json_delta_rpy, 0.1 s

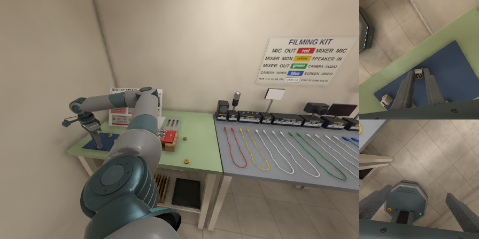R 513 -95 257, 0 0 -100, 0 -100 0, 128. L -51 798 28, 0 0 -100, -43 90 0, 23. Base. Head 60 31. Camera 99 81 532, 43 74 -51, 86 -50 0

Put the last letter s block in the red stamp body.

{"left": {"position": {"x": 0.4, "y": -0.1, "z": 0.5}, "grip": 0.00}}
